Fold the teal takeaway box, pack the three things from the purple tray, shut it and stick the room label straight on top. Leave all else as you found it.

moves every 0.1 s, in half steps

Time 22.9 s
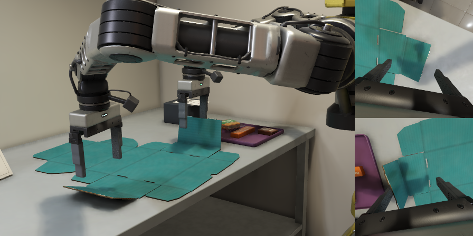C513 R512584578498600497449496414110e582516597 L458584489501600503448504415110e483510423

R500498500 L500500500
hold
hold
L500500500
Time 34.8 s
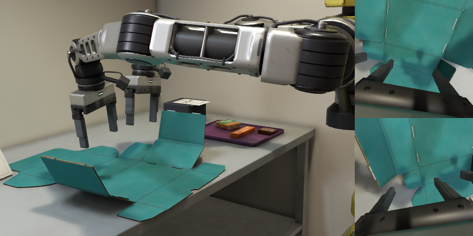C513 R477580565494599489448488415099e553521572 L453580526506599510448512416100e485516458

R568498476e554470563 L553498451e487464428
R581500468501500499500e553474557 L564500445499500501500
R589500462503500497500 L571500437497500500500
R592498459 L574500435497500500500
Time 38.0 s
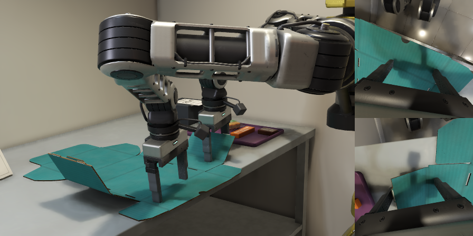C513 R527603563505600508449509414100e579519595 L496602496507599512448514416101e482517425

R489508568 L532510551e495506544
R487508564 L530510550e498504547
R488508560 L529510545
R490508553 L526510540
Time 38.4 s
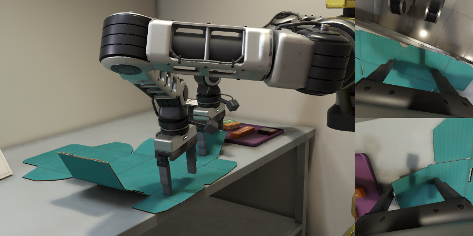C513 R525603574505600508449510415100e582520597 L501602504507599512448514416101e482517436

R492504541 L518506533
R497492524 L512494519
R500468511 L503472511
R499426501501500501500e514460502 L489436509
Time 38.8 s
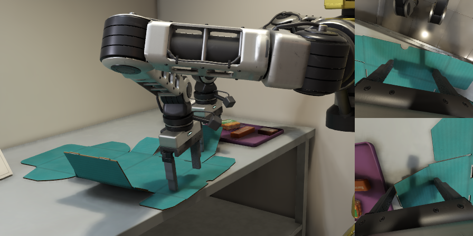C513 R523600581506599509448511415099e583519598 L504600510509599514448516416100e482516439

R499398499499500501500e520448502 L472420510501500499485
R499390499496500502500e521450500 L443438512
R489400500496500502500 L416466515
R459418498496500502500 L404482515
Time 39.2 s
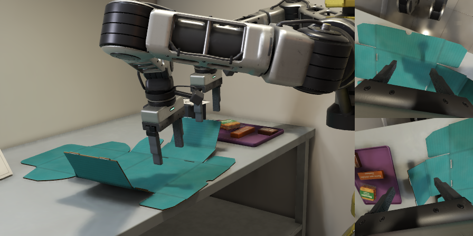C513 R522577581504600507448508415099e587509598 L492586513509599514448517416085e482512436

R429444497494500503500 L403490514
R405476497494500503500 L401494513
R394500498496500502500 L400494514e500510527
R390506499496500502500 L402494516e502508537
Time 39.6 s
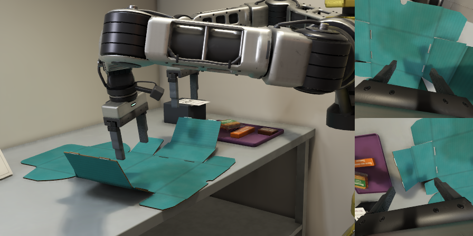C513 R506570580503600504448504415099e573509590 L473585515510599514449517416085e482515439

R395512499497500503500 L404496515
R408526497497500503500 L414502519
R421542498496500504500 L423512525500500503500
R449568499497500506500 L442536534
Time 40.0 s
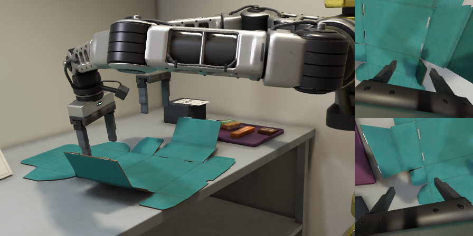C513 R483575579501600499448500415099e554517574 L452585520510599514448517416085e483520451

R477596501499500504500 L465560541
R493610502497500503500e492554488 L484548532
R497608500496500504500 L493520513
R499570499
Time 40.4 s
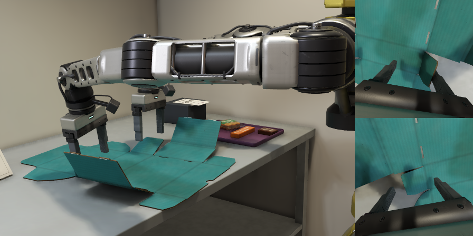C513 R480594579499600497448497415099e551529570 L447594526509599514448517416085e486527463

R500528500
hold
hold
R489498479500498500500 L503496503500498500500
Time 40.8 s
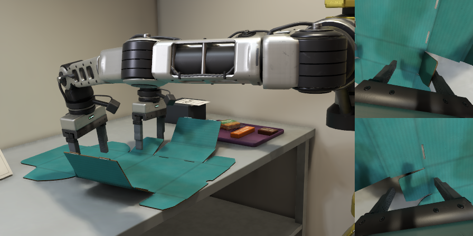C513 R480600579498600497448496415099e551531569 L447594526509599514448517416085e486527462

R478494461 L506492508501496499485
R483496468500498500500 L511490515512496492500
L512490522523498486475
L512494522528500485500
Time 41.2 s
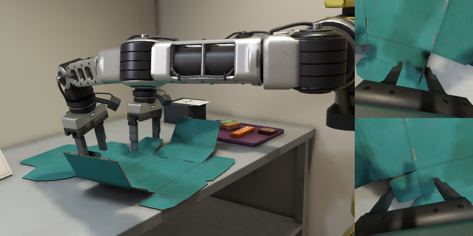C513 R477600574498600497449496414100e548532565 L449592529514596523451527417055e486528460

L514502521526500483485
L512512519518500489500e500516494
L511524521510500495490e503512511
L511530518e505518515
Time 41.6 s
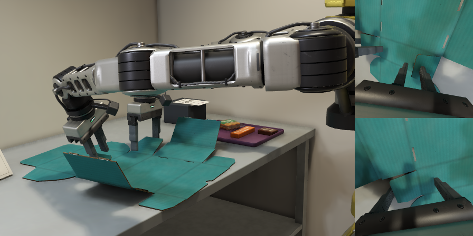C513 R477599574498600497449496414100e548532565 L451593532521591536454541421031e485531459

L509534514e506520517
L506538511
L505538510
R500500500 L503526506
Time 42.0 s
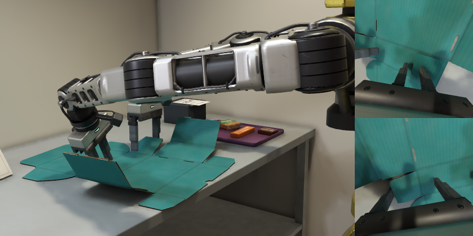C513 R477599574498600497449496414100e548532565 L453600536521591537454542422030e487535463

hold
hold
hold
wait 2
R497502503
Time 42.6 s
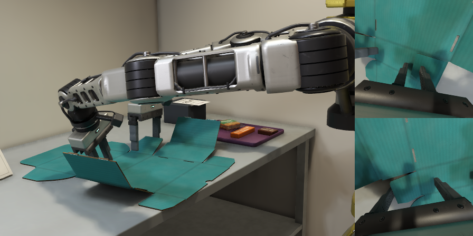C513 R477599574498600497449496414099e548532565 L453601536521591536454542422030e487535463

R496504504
hold
hold
hold
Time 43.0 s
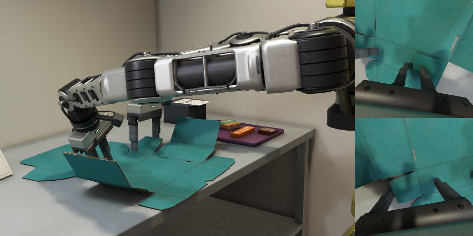C513 R477600574498600497449496414099e548532564 L453601536521591536454542422030e487535463

R491486486
R482470472
R479468467
R482478470497500500485
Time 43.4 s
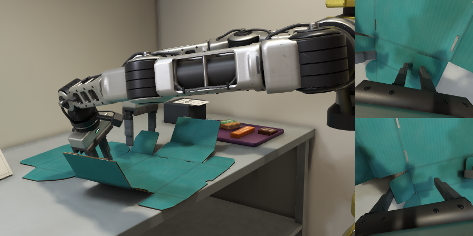C513 R474594569498600497449496414100e546530560 L453601536521591536454542422030e487535463

R483484474486500506500
R482488472475500512475
R484494479471500517500
R486498482470500518485
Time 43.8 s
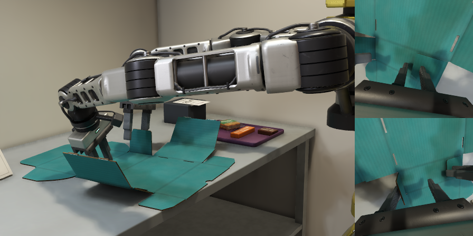C513 R471591563488597480451476416057e547530563 L453601536521591536454542422030e487535463

R489500485471500517500
R488504484472500515485
R486514479482500511500
R486526479490500505490
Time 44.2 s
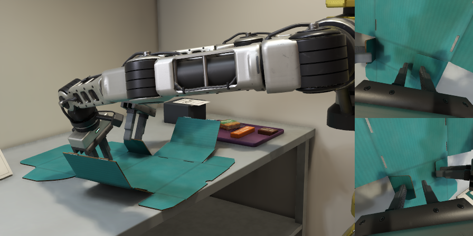C513 R469592560479591465454459421040e551533569 L453601536521591536454542421030e487535463

R488532484
R490536488
R493532490
R495526493
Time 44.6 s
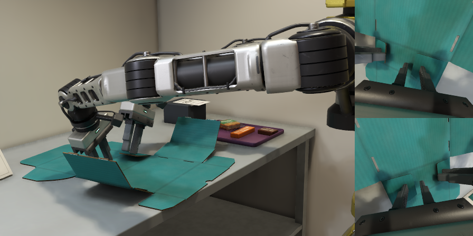C513 R467599556479590463454457422030e548537563 L453601536521591536454542422030e487535463

R497516497
R499504501501500499505 L501510501499500499505
R500478506507500495500 L497482494493500502500
R505454513515500492514e501458517 L491452483488500508511
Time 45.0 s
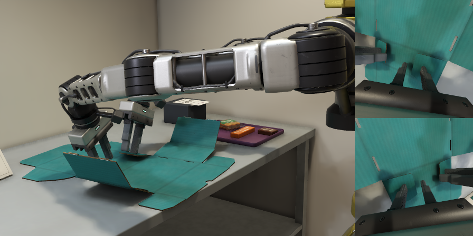C513 R466598557480592465453460421035e547537562 L453599535520592534454539420035e487534463

R511436518521500489500 L486428479481500512500
R517432523525500485515 L486428474475502515515
R518436533526500483500 L480436468472502515500
R524446536525500485540 L480444460474500514540
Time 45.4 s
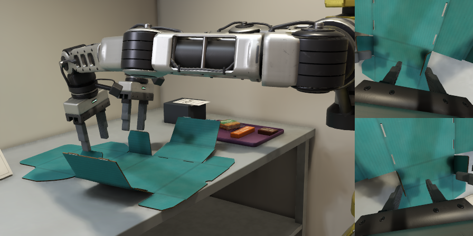C513 R470583563491598485450482415075e547526562 L448583529509598515450517415075e487523463

R532468518517498491500 L501466460483500509500
R542490498 L524490465493500505500e485466448
R546500488501500499500e541472562 L532502465
R549502485e541476553 L538502464
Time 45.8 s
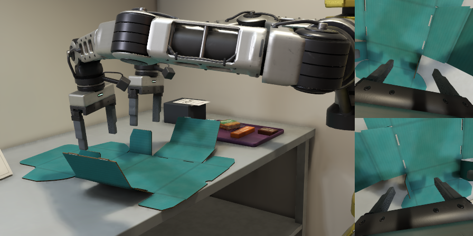C513 R478580563494599490450488414100e553519573 L452580522505599509449511414100e484515454

R566502479501500499500e548480557 L550502451497500500500
R587502474503500497500e562476562 L567502436
R595500470e560476555 L575500430499500501500
R596500469501498499500e562478548 L576502429497500500500
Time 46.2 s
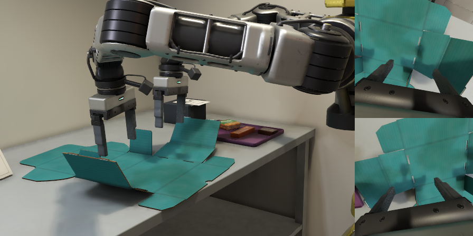C513 R495580558495600492449490414100e565514585 L465580509504600508450509414100e483510436

R595502470503498497500e558480540 L575504430497500500500
R595504470e552482532 L573504429497500500500
R595504470503500497500 L573502429496502502500
R594510472503500497500 L572508430494502500500
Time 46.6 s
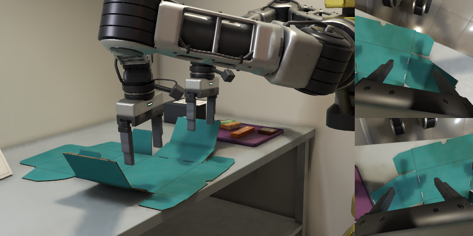C513 R519581551496600494449493414100e578510593 L484581491502600506449507414100e485508420

R574538478503500497500 L557536447
R546570485501500496500 L538568464496500502500
R521590492501500496500e484536499 L518592481496500502500
R507594498503500497500e474540493 L505596494497500500500
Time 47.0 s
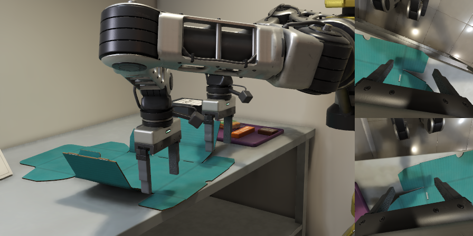C513 R527597549498600496449496414100e580514595 L491597484502600503449504414100e485513415

R500572500e481534494 L503574500
R499544499 L502544504e494514519
R499518499 L500518503e498500511
Le499500504
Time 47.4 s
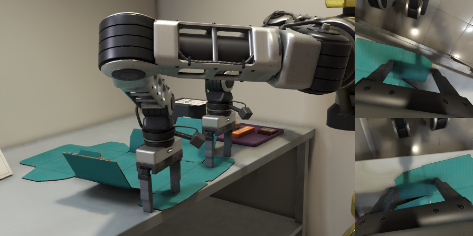C513 R527604549498600497449497414100e576519594 L491605485501600503449503414100e483517420

L500504500500500500500
hold
hold
R495506490 L505506507
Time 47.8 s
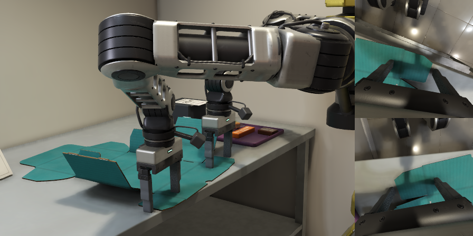C513 R527605548499600498449498414101e576519594 L491605485501600502449503414100e483517420

R491506483 L508506512
R488506481 L509506517
R488506481 L509506517
L506506511
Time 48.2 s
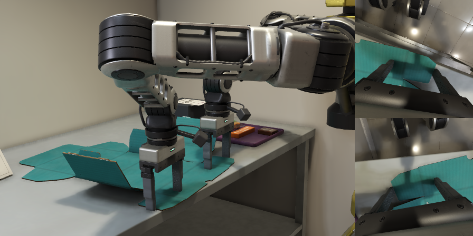C513 R526605547499600498449498414101e574519593 L492605487501600502449502414101e483517422

hold
R494498486
R494492486
R491482486 L505504507
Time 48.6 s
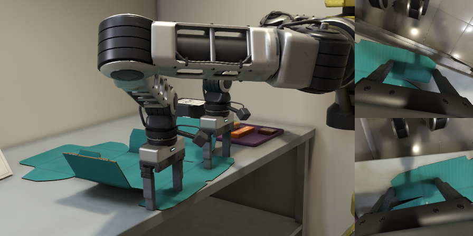C513 R526604546499600499449498414103e574519593 L492605487501600502449502414101e483517422

R492474485
R489468482
R488466478
R485464475494498503500
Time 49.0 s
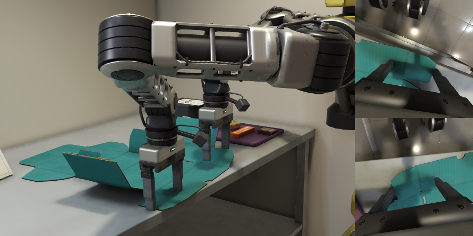C513 R525597545500600499449499414103e574516592 L492605487501600502449502414101e483517422

R485466472 L503504506
R482468470 L502504504
R480472468
R482478467 L500504503
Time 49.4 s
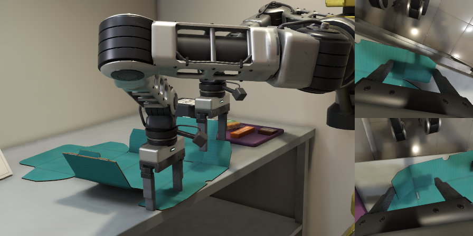C513 R523590540500600499449499414101e571513590 L492605487501600502449502414101e483517422

R482488470493498505483
R485506475482500511500 L500504500
R485522478471500517473
R489524485467500518500
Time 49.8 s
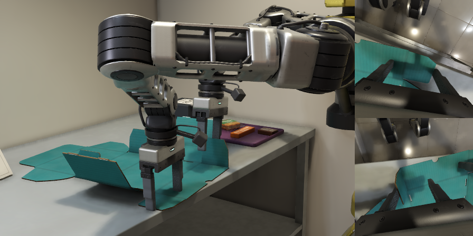C513 R520592536492599486450484415070e572515591 L492605487501600502449503414100e483517422

R489502485467498521484e547526532
R489498482468500520500
R488502481472500515485
R489512479482500511500
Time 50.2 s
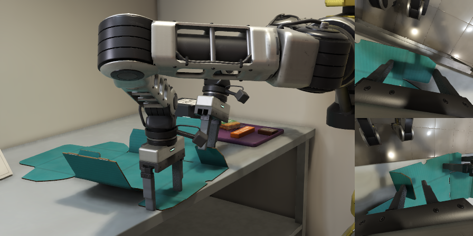C513 R518592532480592466454460421040e580522596 L492605487501600502449503414100e483517422

R486522479492500506490
R489530482
R491534486
R494538489
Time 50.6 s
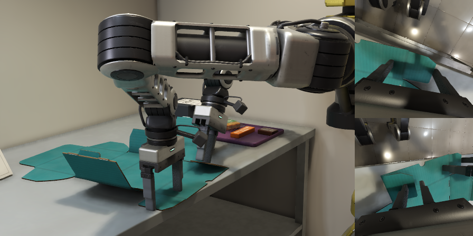C513 R516597528478591464454458422030e578526595 L492605487501600502449503414100e483517422

R495538490
R498524496
R498518496
hold
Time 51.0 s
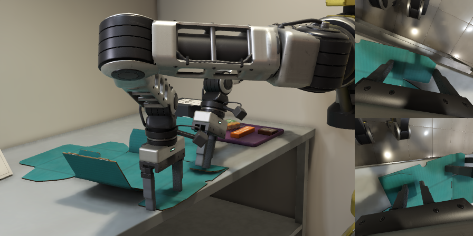C513 R515601528478591464454458421030e576528594 L492605487501600502449503414100e483517422

hold
L503506506
L505506510
hold
L505504510
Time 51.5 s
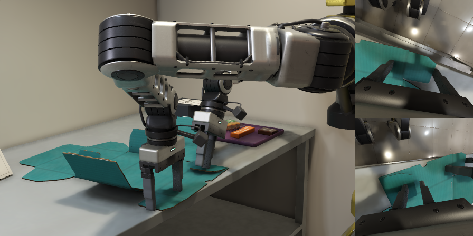C513 R515601528479591465454459421030e576528594 L492605487501600502449502414100e483517422

L505500510
L505492510
L505482510
L506476511
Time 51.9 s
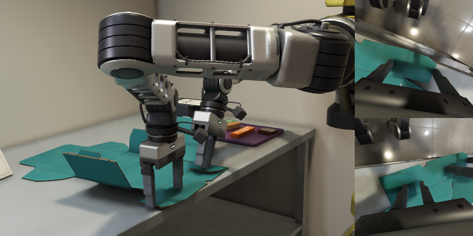C513 R515601528479591465454459421030e576528594 L492602487501600502450502414102e483517422

L506470514
L509466517
L511464521
L514466523
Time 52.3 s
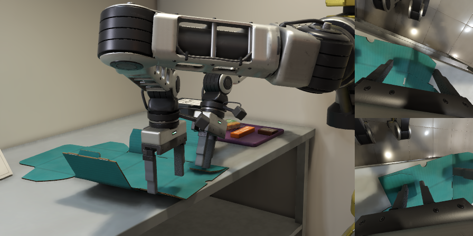C513 R515601528479591465454459421030e576528594 L494595489500600501450501414102e483513423

L515470528
L517472529
L517478529e501484520
L517486529504500496484
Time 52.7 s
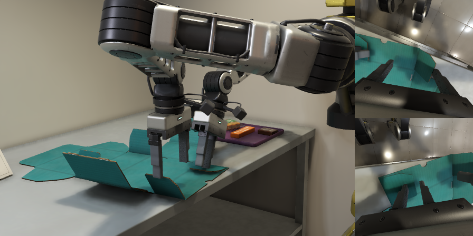C513 R515601528478591465454459421030e576528594 L496589494500600501450501414099e483510427

L512504525515500489500
L512524522529500483483
L512532519536502479500
L508514518536502479485
